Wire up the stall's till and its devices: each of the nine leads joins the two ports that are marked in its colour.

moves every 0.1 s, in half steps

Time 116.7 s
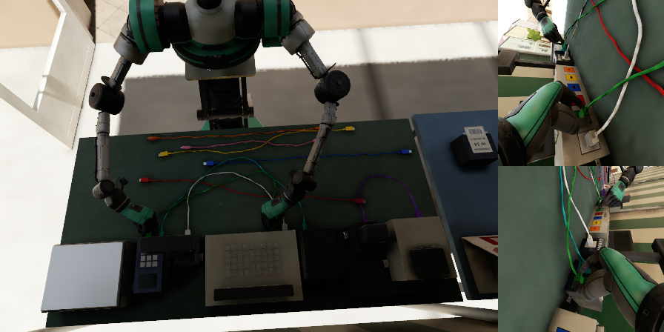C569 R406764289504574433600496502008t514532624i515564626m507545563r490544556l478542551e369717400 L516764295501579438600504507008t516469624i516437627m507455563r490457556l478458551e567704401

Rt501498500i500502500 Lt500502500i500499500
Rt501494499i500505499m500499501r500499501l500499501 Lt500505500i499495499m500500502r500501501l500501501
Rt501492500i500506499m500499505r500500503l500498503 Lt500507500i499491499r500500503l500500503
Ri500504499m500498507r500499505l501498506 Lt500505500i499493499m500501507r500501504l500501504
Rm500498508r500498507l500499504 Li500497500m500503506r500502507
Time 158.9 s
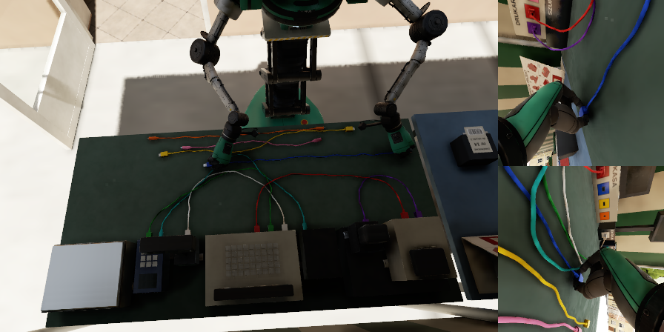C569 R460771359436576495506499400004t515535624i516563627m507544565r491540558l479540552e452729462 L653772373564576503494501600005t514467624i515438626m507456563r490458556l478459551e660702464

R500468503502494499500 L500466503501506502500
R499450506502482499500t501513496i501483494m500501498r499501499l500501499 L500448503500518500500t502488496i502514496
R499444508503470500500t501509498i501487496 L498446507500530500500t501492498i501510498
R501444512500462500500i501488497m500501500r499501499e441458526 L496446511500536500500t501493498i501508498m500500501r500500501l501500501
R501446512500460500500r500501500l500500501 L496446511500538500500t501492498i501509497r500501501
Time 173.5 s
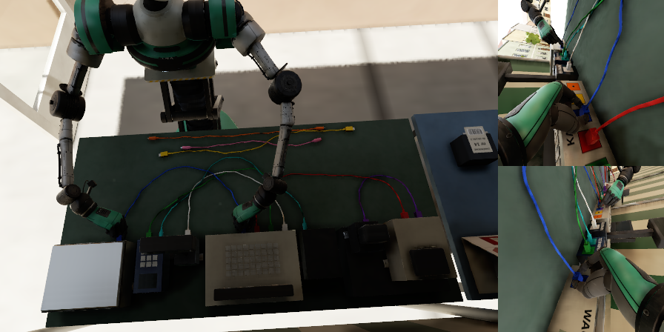C569 R380763286504579438600496501003t517535624i517562627m506545562r490543556l478542551e335719392 L492764292500578438600503504003t516465624i515438626m507455563r490457556l478458551e527704399

hold
R496502485501502502500
R496502482507502502500 L506504488
R495502481510502500500 L504504492
R495506481496502498500e500496497 L502502496
R496508482482502499500 L502502499
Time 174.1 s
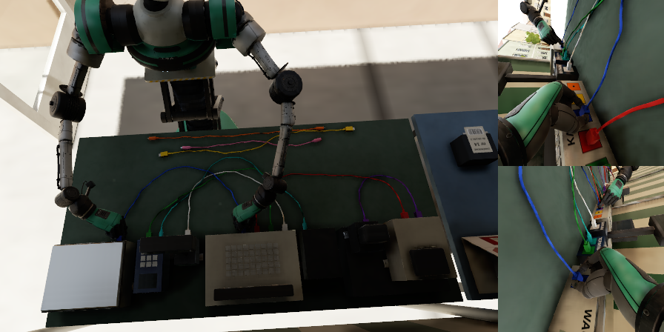C569 R380763286504581441600496501003t518535624i517562627m506545562r490543556l478542551e336717391 L492764293500578437600503504004t517466624i516438626m507455563r490457556l478458551e528703400

R494508482486504501500 L500500503
R494504482501502502500 L498500504
R495502484506502501500
R495502491 L500502503t504470486
R496502495
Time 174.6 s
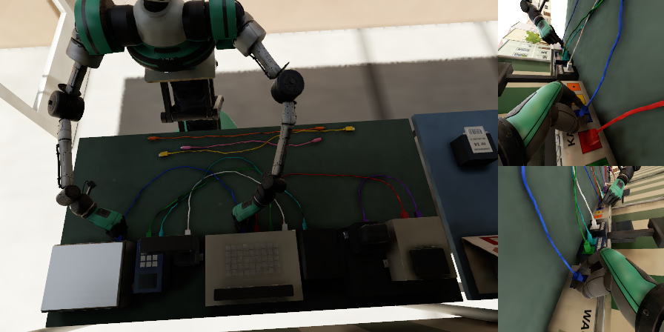C569 R380763286504579439600496501003t518535624i517562627m506545562r490543556l478542551e334718392 L491764293501578437600503505004t515466624i516439626m507455563r490457556l478458551e529703400

R497502500
R500500503
R501500507
hold
Rt502525490i503473488
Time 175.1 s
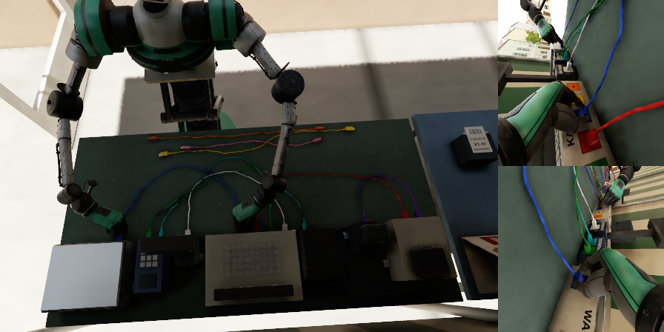C569 R380763287503579438600496501004t516535624i516562626m506545562r490543556l478542551e333718394 L492764293501578437600503505004t515466624i516439626m507455563r490457556l478458551e529703401

Rt503526489i504471487
Rt504529487i504468485 Lt505470487
Rt502523491i501474489 Lt504477491i504525490
Rt501508498i502491498 Lt501492498i501509498
Rt500499500i501501500 Lt500501500i501500500
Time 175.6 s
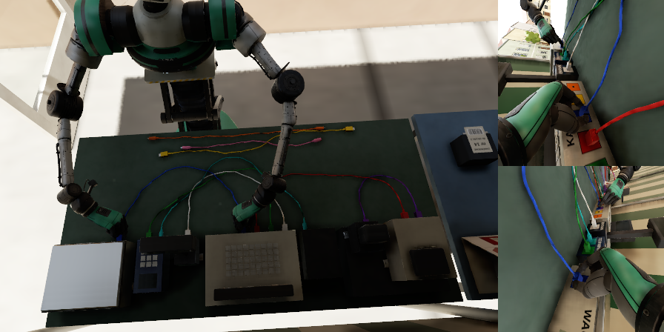C569 R380763286503578438600496500004t517534625i520562627m506545562r490543556l478542551e333718394 L491764293501578437600503505004t515466624i515438626m507455563r490457556l478458551e529703401

Ri499501500 Lt500501500i501499500
Rt500499500i500502500 Lt500502500i500499500
Rt501498500i500502500 Li500499499
Rt501495499i499504499m500500502r500499501l500499501 Lt501505500i500495499m500500502r500501501l500501501
Rt500493500i498504499m500499506r500500503l500500503 Lt501506500i500495499r500500503l500501504
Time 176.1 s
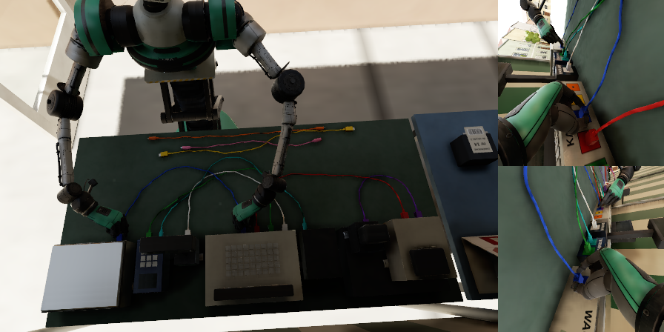C569 R380763287503579438600496500010t516531625i518566627m506545563r490543556l478541551e332718394 L492764293501578437600503505009t515469624i516435626m507455563r490457556l478459551e530703401

Rt499495500i497502499m500498507r500499504l500499503 Lt500504500i499497499m500502507r500501504l500501503
Rt499498500m500499507r500498507l501498506 Lm500502508r500502507l501501505
Rm500500506 Li500501500m500501507l501501504
Ri499499500m500500502r500499504l500500503 Lm500500502r500500503l500500503
Rm500500502r500500502l500500502 Li500501500m500500502r500500502l500500502
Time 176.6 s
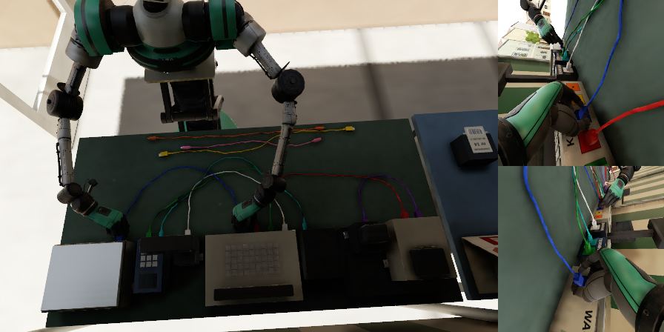C569 R380763287503579438600496500014t516526624i516568626m506543572r490540564l478539558e332718394 L492764293501578437600503505014t515474624i515432625m507457572r490459564l478460558e530703401

R500494503m500500502r500500502 L500494503m500499502r500500502
R499490508 L499488508
R500484516i500499499l501500501 L498476524r500501501l501500501
R498478524 L498468540e539472530
R498466540 L498462552500494500500
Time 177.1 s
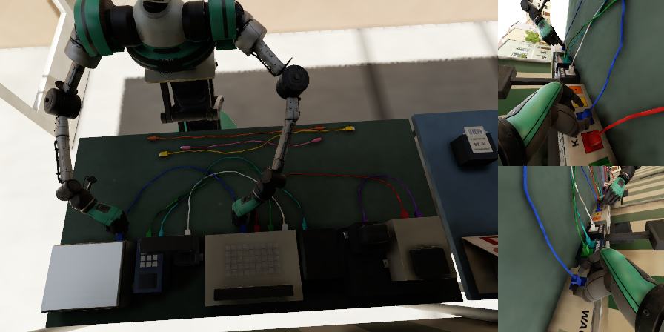C569 R380760290503579438600496500014t516526624i515567625m506543574r490540566l479539559e329718396 L491761298501578437600503505014t515474624i515432625m507456574r490460566l479460559e534700405

R499462554500502500500 L496464556502486499500
R501472550501514502500 L494476548502474499500
R501482534501526502500 L495484532502466499500
R503490520500532500500 L494490522501462502500
R504490515500532500500 L495490519501462502500e513482513
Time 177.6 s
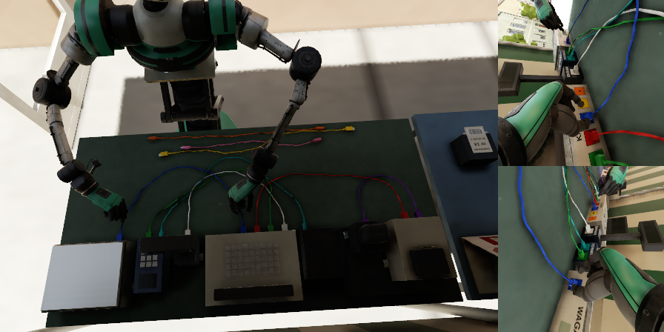C569 R380754300495579438599497488014t516526624i515567625m506543574r490540566l479539560e320715405 L491755308514578439597501524014t515474624i515432625m507456574r490460566l479460559e543690413

R505492516501534502500 L498490520500462500500
R504490518501536502500 L499488518500460500500
R504488518498536501500 L504486518500460500500
R502490516498536501500 L505488516499460498500
R501490514498536501500 L507490515499460498500
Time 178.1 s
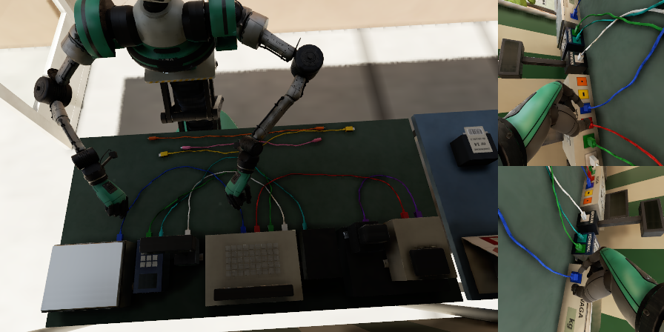C569 R380751304475579444590498457014t516526624i515567625m506543574r490540566l479539560e319717407 L492752313535578448582501557014t515474624i515432625m507456574r490460566l479460559e545693416

R501490514500536500500 L507490515499460498500
R501492514501536502500 L510490515500460500500
R500490513500538503500 L511490514500460500500
R500490513500536503500 L513492513500460500500
R500490516498536501500 L514492512500460497500
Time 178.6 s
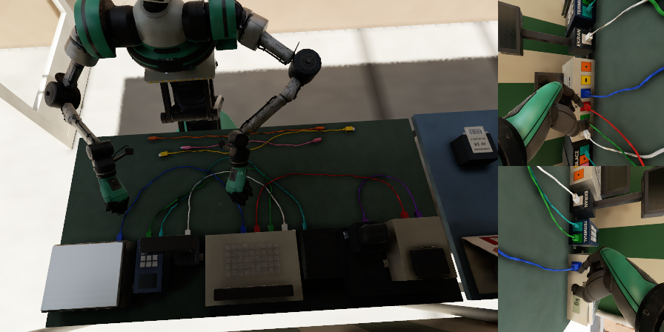C569 R379749308458578455572499431014t516526624i515567625m506543574r490540566l479539560e325723407 L495750318550578463557502582014t515474624i515432625m507456574r490460566l479460559e543696415

R497492515498536501500 L515494513500460497500
R497492515500536503500 L516492510500460497500
R497490512501536502500 L517494509502462499500
R497490512501536502500 L519494508502462499500e482502476
R494492512500536503500 L519496508502460499500e482502476
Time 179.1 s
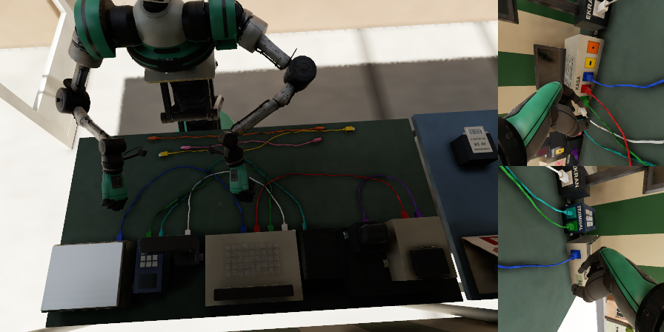C569 R378747312445578470547499412014t516526624i515567625m506543574r490540566l479539560e332728404 L500748321561578484526500597014t515474624i515432625m507456574r490460566l479460559e539698410

R494492512500536503500 L516492508499460498500e480504475
R494492512500536503500 L519496508500462497500
R494492512500534503500 L521494507502462499500
R493492511501532502500 L521494507500460500500e479498476
R493494508501528502500 L519494508500462500500e479496476
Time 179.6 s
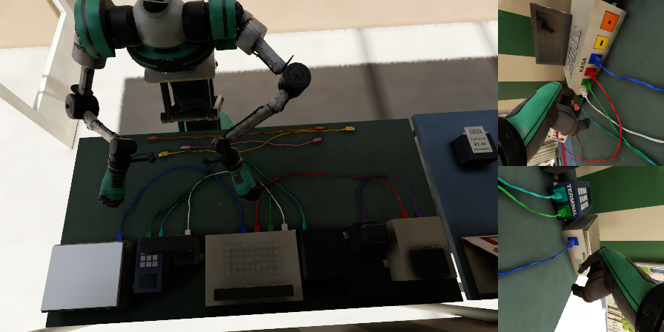C569 R376745316438577488518500402014t516526624i515567625m506543574r490540566l479539560e341730400 L505747324563577506491500600014t515474624i515432625m507456574r490460566l479460559e534699404

R495494507501522502500 L515494506500468497500e481498479
R497496505498516501500 L512496506502476499500
R497498502 L508498504500484500500
R498500501500504500500 L503498500500494500500
R500500503
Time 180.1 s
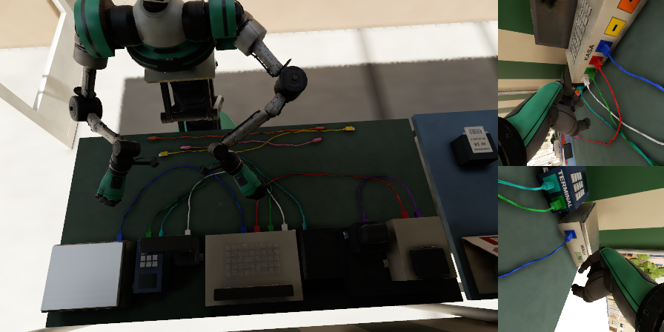C569 R375745317436577496505500400014t516526624i515567625m506543574r490540566l479539560e344730398 L507746325561577518473500596014t515474624i515432625m507456574r490460566l479460559e531699401

hold
hold
B498502500
B494506500
B489512500
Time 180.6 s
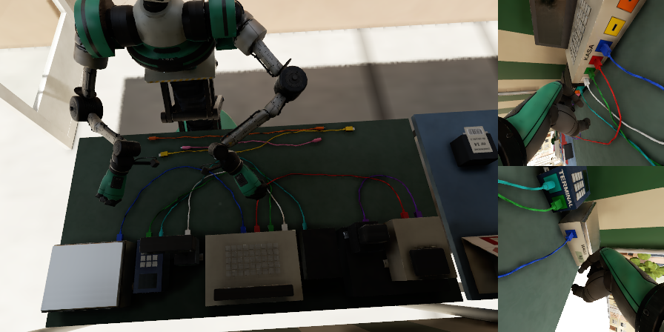C569 R375745318436577497505500400014t516526624i515567625m506543574r490540566l479539560e345730399 L508746326562577518473500596014t515474624i515432625m507456574r490460566l479460559e532699402

B483518500
B479523500
B474527500
B471531500
B468534500
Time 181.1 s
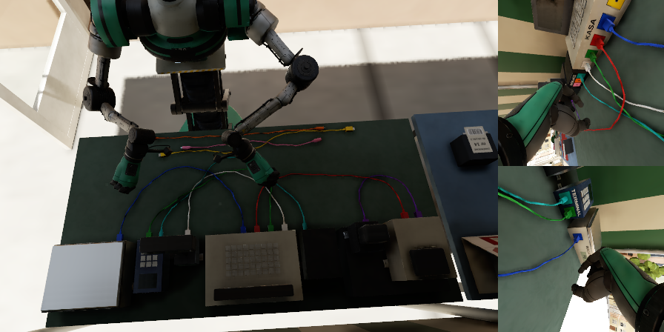C569 R387745330436577497505500400014t516526624i515567625m506543574r490540566l479539560e356730411 L519746338562577518473500596014t515474624i515432625m507456574r490460566l479460559e543699414

B466537500
B463539500
B461541500
B461542500
B461542500
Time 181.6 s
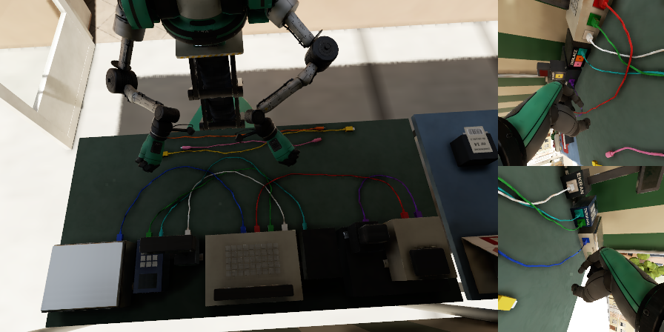C569 R405745351436577497505500400014t516526624i515567625m506543574r490540566l479539560e374730432 L538746359562577517473500596014t515474624i515432625m507456574r490460566l479460559e562699434

B462540500
B463539500
B466537500
B468534500
B471530500
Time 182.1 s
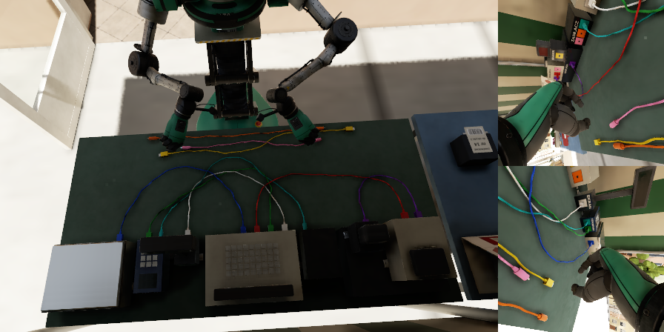C569 R423744371436577497505500400014t516526624i515567625m506543574r490540566l479539560e392730451 L556746378562577517473500596014t515474624i515432625m507456574r490460566l479460559e580699454

B475527500
B479522500
B484517500
B489512500
B494507500
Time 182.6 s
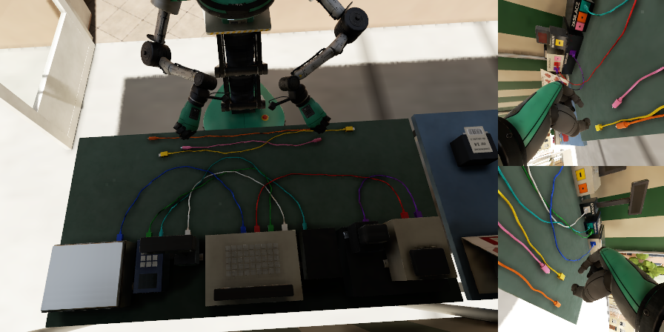C569 R433744382436577496505500400014t516526624i515567625m506543574r490540566l479539560e402730462 L566746389562577517473500596014t515474624i515432625m507456574r490460566l479460559e589699465

hold
hold
hold
hold
hold
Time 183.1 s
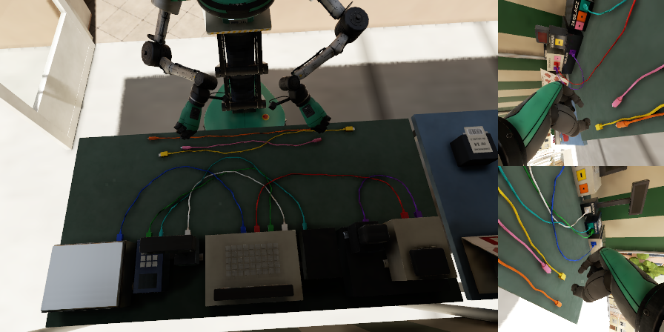C569 R433745382436577497505500400014t516526624i515567625m506543574r490540566l479539560e403730463 L566746389562577517473500596014t515474624i515432625m507456574r490460566l479460559e590699465

hold
hold
hold
R499516496i500501500 L498518497t500501500
R501536492 L498538494
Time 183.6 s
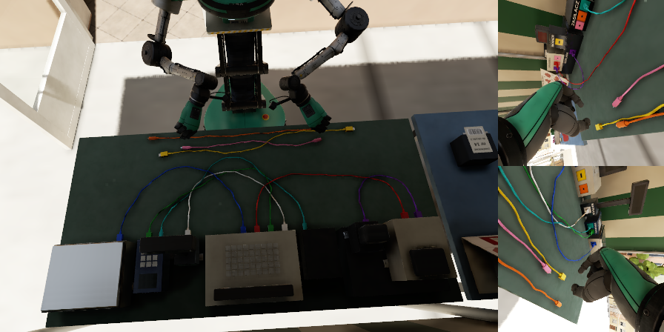C569 R433745382436577497505500400014t516526624i515567625m506543574r490540566l479539560e403731463 L566747389562577517473500596014t515474624i515432625m507456574r490460566l479460559e590700465

R503558485 L497562490
R502570480 L497572487
R500578484 L495580491
R501576492 L497576492
R500560497 L499564498
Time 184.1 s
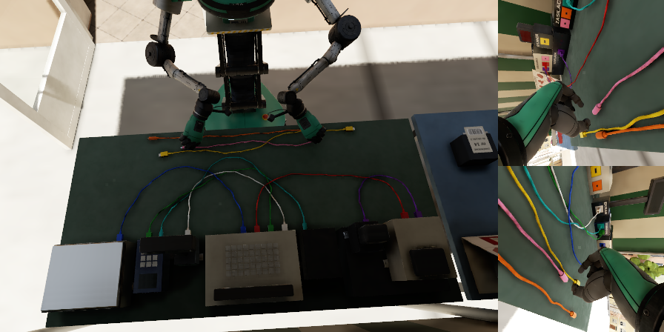C569 R434761378436577497505500400014t516526624i515568625m506543574r490540566l479539560e405734465 L565763387562577518473499596015t515475624i515432625m507456574r490460566l479460559e585707464

R500544500 L500546500e490512497
R500526500 L500528500
R501516502 L499516498
R500506510 L500508500
R499502521
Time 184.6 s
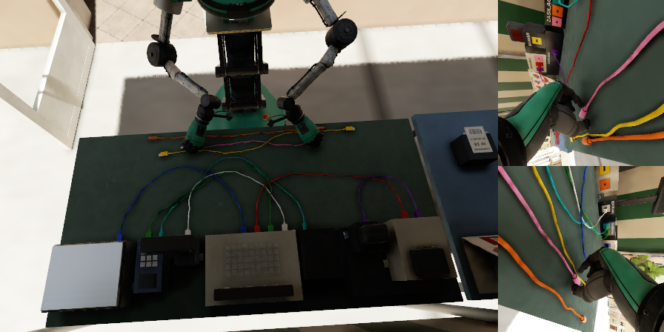C569 R434770378436577497505500400014t516526624i515568625m506543574r490540566l479539560e406735467 L565772387562577517473500596015t514475624i515432625m507456574r490460566l479460559e583709464

R498500527 L501502502t501499500
R498500524501500502500
R500500516 Lt502499500
R501502504
R501502494
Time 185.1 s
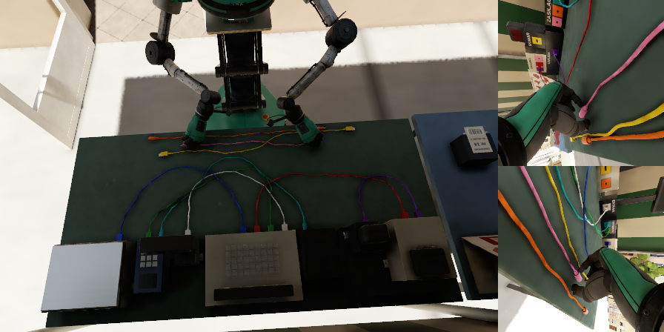C569 R434770383436577497505500400014t516526624i515568625m506543574r490540566l479539560e404736470 L565772387562577517473500596015t514475624i515432625m507456574r490460566l479460559e583709464

R501504489
R501506489 Li500500501
R501508494
R500506500 Lt503499501
Rt500499500
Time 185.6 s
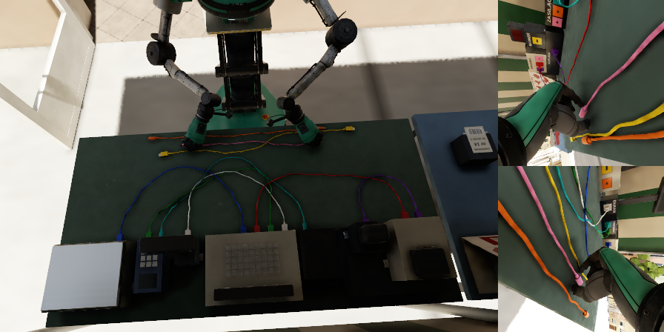C569 R434771381436577497505500400014t515526624i515568625m506543574r490540566l479539560e405736469 L565772387562577517473500596015t514474624i515432626m507456574r490460566l479460559e583709464

hold
hold
R499504498500500500500t500502500i500499500 Lt502495499i501506499
Rt500504500i500497500 Lt501493499i501508499
R499504498i500497500
Rt501504500i500496500 L502504499i500506500
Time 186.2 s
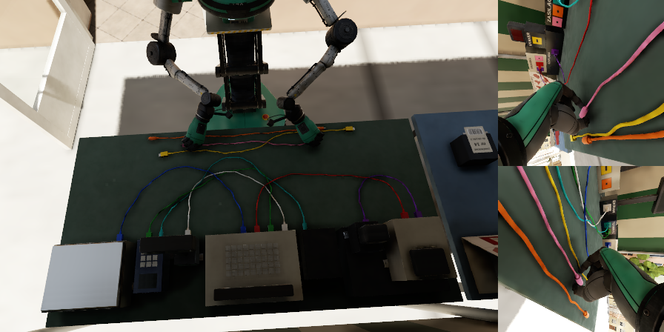C569 R434771381436577496505499400011t514529624i515567625m506543574r490540566l479539560e405736469 L565772387562577517473500596007t515469624i515437626m507456574r490460566l479460559e583709464

R497504500t501504500 Lt500496500i500505500
R497504500t501504500i501496500 Li501506500
Rt501504500i501495500 Lt500497500i501507499
Rt501504500 Lt501500500i500504499
Rt500504500i500494500 Lt501495498i502509497
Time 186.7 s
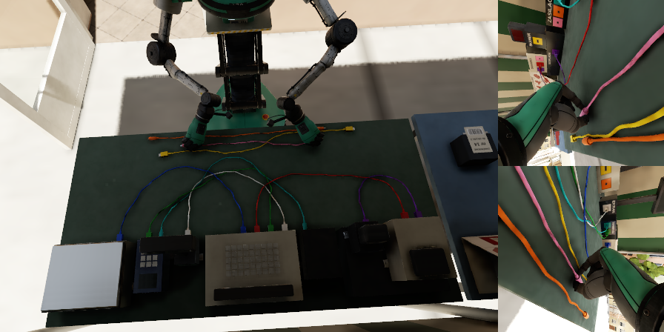C569 R434771381436577496505499400005t515534624i515564626m506543574r490540566l479539560e405736469 L565772386562577517473501596003t515466625i515440626m507456574r490460566l479460559e583709464

R498502501t500504500i500494500 L501500502t501489496i502514495m500500497r500500497l500500497
R497486502t500504500i501493500e492492496 L500484503502502499500t502485495i503516494
R497470502503498500500t501500500i501496499 L500466503500506500500m500500497r500500497
R498454501500486500500t501506498i501492497m500500499r500500499l500500499 L500452503500518500500t501491498i502510497m500500497r500500497l501499498
R502454503500474500500t501509497i501491497m500500497r500500497l500500497 L499452506500528500500t500494498i500506498m500500497l501499498
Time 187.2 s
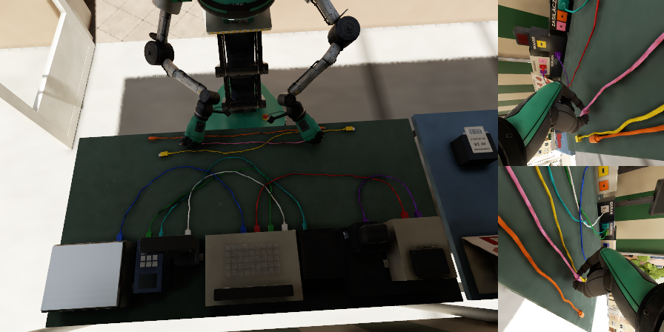C569 R434766381436577494509500400002t515535625i516560626m506543574r490540566l479539559e402735468 L565767386563577514479500598001t515466624i516442626m507456570r490460562l479460556e586707465

R502454506500466500500i501494498 L496454508500536500500m500500497r500500497l500499498
R501454504500466500500t500508497m500500497r500500497 L496456508500538500500i501506498m500500497r500499497l500500498
R502454503500466500500m500500497r500500497l501501498 L496456508500538500500m500500497l500500498
R502454503502466499500t500507498i501493498m500500497l501501498 L495456507500538500500
R502456503502466499500m500500497r500500497l501501498 L495456509500538500500
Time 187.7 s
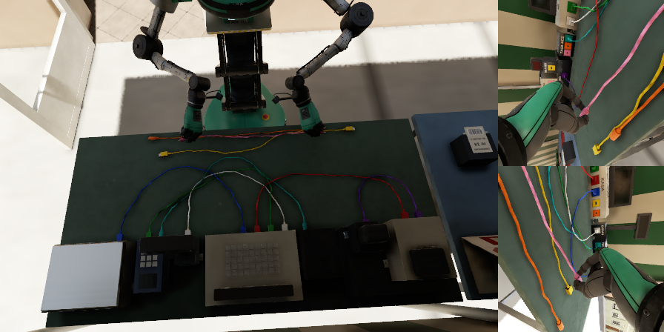C569 R435755381441577476538500407001t515536624i516560626m506543569r490540561l479540555e391730471 L564755387564577492511501599002t515466624i516442626m507456566r490459558l479459553e597700473

R502454503500466500500m500500497r500501498l500500498 L495456509502538499500r499499499
R502456503500466500500 L495456509500536500500i501507498
R502454503500466500500 L496456508500536500500t501494499
R502456503502466499500t501507498i501492498m500501498r500501498l500501499 L496456508500538500500r500499500e528466539
R501456502502468499500i501493498 L498456507500538500500e525466539
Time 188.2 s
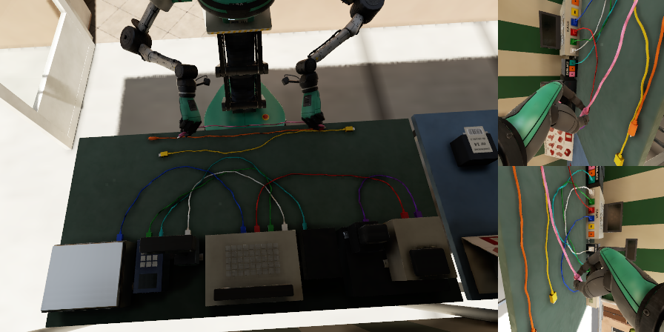C569 R436744381449576460562500421001t515536624i516560626m506544567r490541559l478540554e382722474 L563745389559576474540500592002t515466624i516442626m507456565r490459558l478459553e605692483

R501462502500472500500i501492498 L497464505501530502500t501492498e520472532
R501472502500480500500i501493498 L498474504501522502500
R501484502500488500500 L498484501501514502500t500493498m500499499
L500494500500506500500
hold
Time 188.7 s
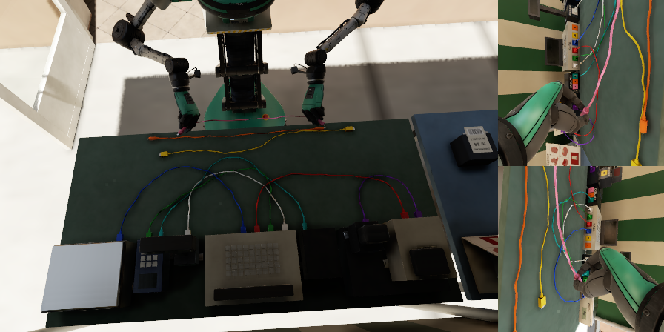C569 R436737382457576452575500434001t515536624i516560626m506545565r490542558l478541553e377718474 L562738389552577462559500581002t516466624i516442626m507455565r490458558l478459553e608688489

hold
hold
R500500500
B501502500
B505506500
B511513500
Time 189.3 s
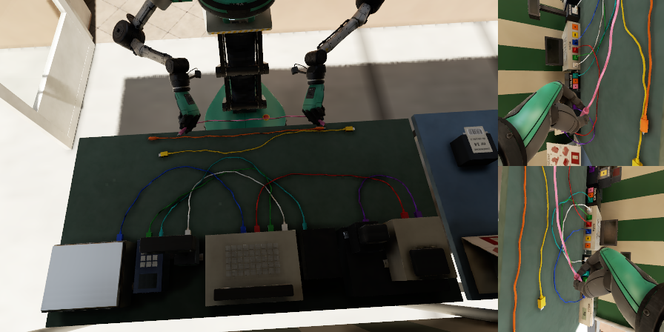C569 R437737381457576451575500434001t515536624i516560626m506545565r490542558l478541553e378718474 L563738388552576462558500581002t516466624i516442626m507455565r490458558l478459553e609688488

B518520500
B523527500
B528532500
B532537500
B537542500
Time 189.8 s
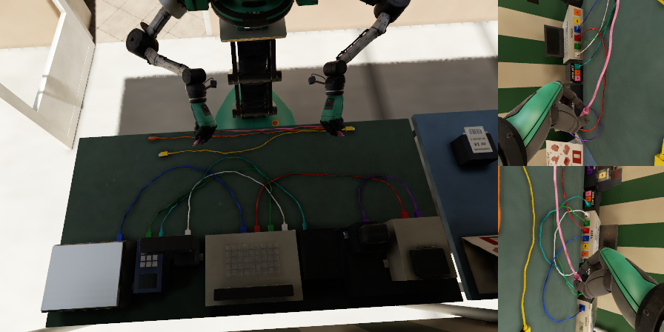C569 R454737368457576452575500434001t515536624i516560626m506545565r490542558l478541553e393718463 L579738376552576462558500581002t516466624i516442626m507455565r490458558l478459553e624688477

B540546500
B542548500
B543550500
B544551500
B544551500
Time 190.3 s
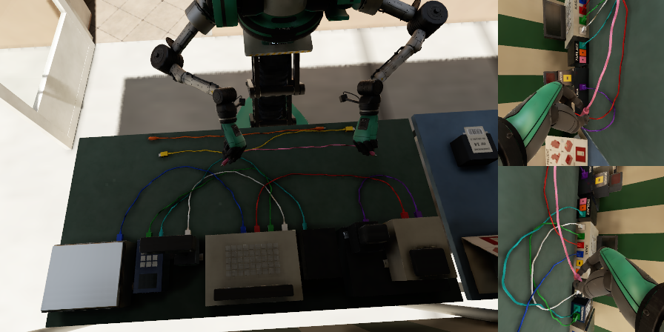C569 R481737348457576452575500434001t515536624i516560626m506545565r490542558l478541553e419718443 L606738356552577462558500581002t516466624i516442626m507455565r490458558l478459553e650688457

B542549500
B540547500
B537543500
B534539500
B530534500
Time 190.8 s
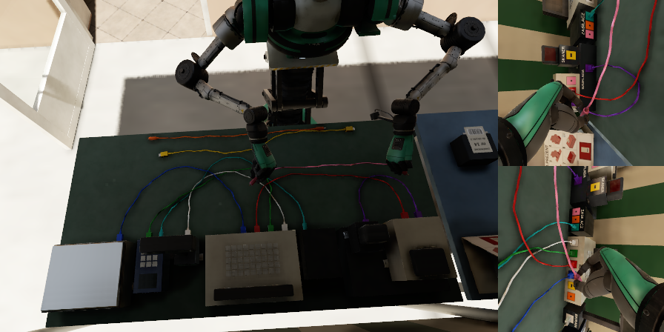C569 R505737331457576452575500434001t515536624i516560626m506545565r490542558l478541553e444718425 L630739338552577462558500581002t516466624i516442626m507455565r490458558l478459553e674688439

B525529500
B519522500
B513516500
B508508500
hold
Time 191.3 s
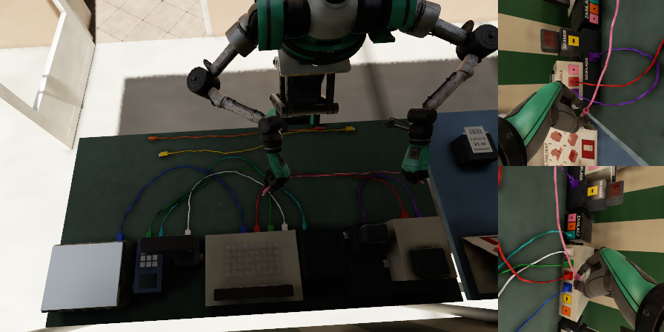C569 R515737324457576452575500434001t515536624i516560626m506545565r490542558l478541553e455718417 L640739331552577462558500581002t516466624i516442626m507455565r490458558l478459553e686688431

hold
hold
hold
hold
hold
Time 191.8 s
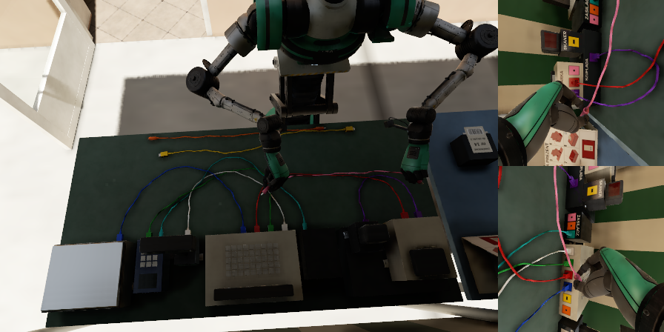C569 R514737324457576452575500434001t515536624i516560626m506545565r490542558l478541553e454718417 L639738332552577462558500581002t516466624i516442626m507455565r490458558l478459553e685688431

hold
hold
R510502500500494500500 L490494497500508500500
R526504497500488500500 L482490494500518500500
R545506496500480500500 L474484490500526500500t501493498i501506498m500501501
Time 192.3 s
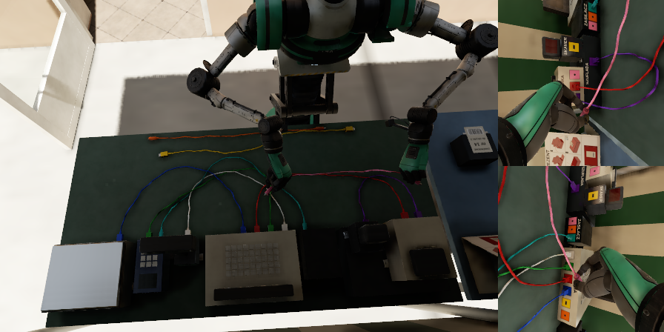C569 R517738323460576449578500438001t515536624i516560626m506545565r490542558l478541553e455718416 L637737330549576458565500576002t515466624i516442626m507455565r490458558l478459553e685688431

R559510494500474500500 L467482487501532502500
R572514492497468500500 L463480486503536500500
R579514491497464500500 L463478486503538500500i500507498
R584514490500462500500t502508498 L463480486501538502500t501491497i501509497m500499499r500500499l500499499
R585514489500462500500t502509497i501491497m500500499r500501499l500500499 L463480486501538502500t500490497i501510497m500499498r500499499
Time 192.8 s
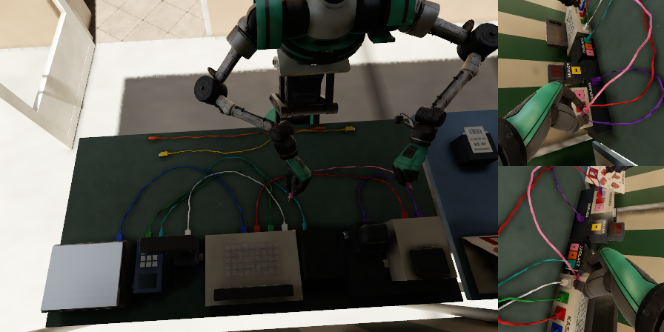C569 R537741321476576439593500463001t516536624i516560626m506545565r490542558l478541553e462721410 L627732326533577446585499552002t516465624i516441626m507455565r490458558l478459552e685686429

R585516489499462498500t502510497i501489497 L464480483501536502500t501489496i502511496r500499498
R584516490499462498500t502512496i502488496m500500498 L464480480501536502500t501487496i502513496l500500499
R580518486499462498500t501513495i502487495r500501499l500501499 L466484479501538502500t501486495i502514495m500500499
R578520480499462498500t501514495i502486495 L467488477501538502500
R565526472500466500500 L469492471501538502500
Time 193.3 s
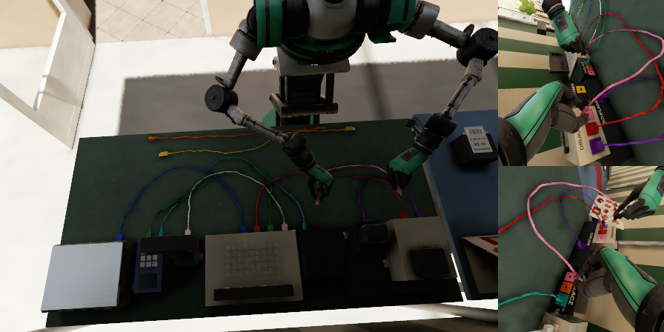C569 R559746317497575434600500496001t516537624i516560626m506545563r490543556l478542551e472722402 L617728321514578439597500523001t516465624i516442626m507455563r490457556l478459551e682685423

R550528466500470500500 L473498465500536500500
R527526466499482498500 L483508462500526500500e476506463
R511522471499492498500 L491518466500514500500
R500512484t501512496i502488496 L498512478t501489496i502512496
Rt500507498i501492498 L501506494500502500500t500493498i501508498
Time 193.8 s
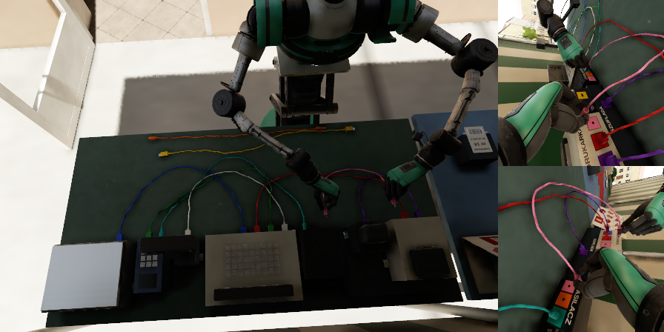C569 R564751310505575434600500507001t516537624i516560626m506545563r490543556l478542551e479721397 L614731313504579438600500507002t516465624i516442626m507455563r490457556l478459551e677687415

R500498500t500506498i501494498 Lt500494498i501506498
Rm500500501r500499501l501499501 Lm499500501r500500501l501500501
Ri501493498
Rt501507498m500500502 Li501507498m500501502
R499508496t501509497i501491497m500500501 L502508496t500491497i501509497m500501500
R498520491503500500500m500500499r499501499 L507520489m500500499
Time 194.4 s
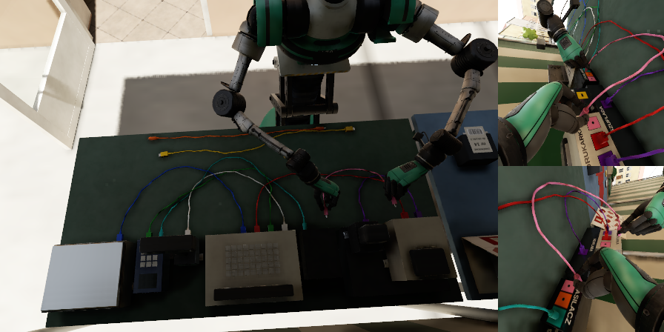C569 R564752309505575434600500507001t516536624i515560626m507545565r490542557l478541552e479721396 L614731313504579438600500507002t515465624i516441626m507456565r490457557l478458552e677687415

R498534484504502502500l500501499 L511534481503500500500r500500499l500500499
R498544478506502501500 L515544473
R500542474r500500499 L511540471503502500500m500500499
R503530475503502500500 L505530474
R505514481 L498516478502500499500
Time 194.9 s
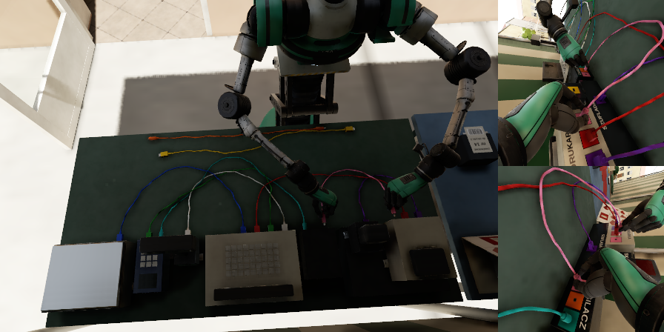C569 R564761304503577436600500506001t516536624i515560626m507545563r490543556l478542551e484722395 L617740306503580440600500506002t515465624i516442626m506455563r490457556l478459551e673692411

R506506488 L497510487
R503502495502500499500 L498502494
L499500498
R500498500500500500500
hold
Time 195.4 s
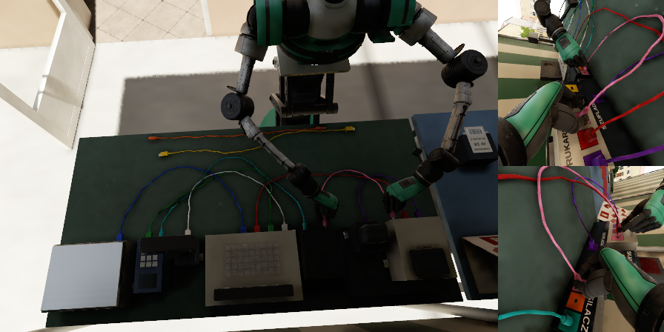C569 R565762302503578437600500505001t516536624i515560626m507545563r490543556l478542551e487722394 L616742305504580440600500506002t515465624i516442626m506455563r490457556l478459551e671692409

hold
R499500498 L499500498501500502500
R499502496500498500500 L498502497
R501502492 L496502495503502500500
R502502493 L496502495
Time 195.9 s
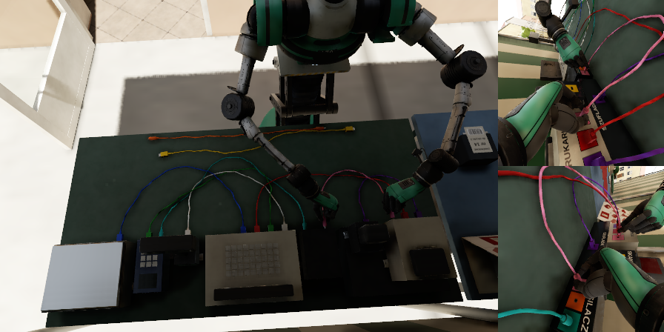C569 R565762301504578437600500506001t516536624i515560626m507545563r490543556l478542551e487721393 L616742304503581441600500506002t515465624i516442626m506455563r490457556l478459551e670693408

R502502493 L498500494
R503500495 L496502495
R501498494 L499502496
R498498494 L499502496
R497500492t499509497i501490497 L501500494501500502500
